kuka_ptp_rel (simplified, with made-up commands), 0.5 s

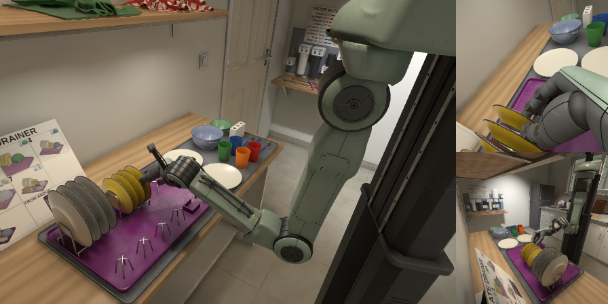R joints 7 -2 121 -33 -77 110, 589 -167 137, 78 -1 -62, -16 -97 -18, 2, tips 20 44 149, 31 65 150, 7 64 150, -13 52 68. Torso joints 697. Base. Camera 243 544 726, 9 -85 -52, -98 -16 9

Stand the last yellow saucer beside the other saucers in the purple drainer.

GRIP(16.6)
SET_thumb({thumb_x -0.4, thumb_y -9.6, thumb_z -0.2})
SET_index({index_x 0.2, index_y 8.1, index_z 0.3})
SET_middle({middle_x 1.1, middle_y 8.0, middle_z 0.3})
SET_ring({ring_x 0.0, ring_y -1.0, ring_z 6.2})
